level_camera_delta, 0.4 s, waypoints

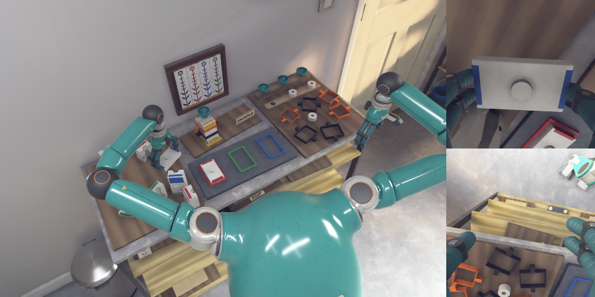R 454 935 807, 0 100 1, -73 1 -68, 99, tips 0 -59 145, 12 57 147, -12 57 147. L -308 1027 823, 0 100 0, 55 0 83, 95, tips 0 57 146, 12 -55 147, -12 -55 146. Base. Camera 1117, -6 77 64, 100 8 0

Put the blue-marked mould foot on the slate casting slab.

R500500500500500500501t500500500i500500500m500500500 L662483534501452500485t500475499i500520500m500520500 B500500500
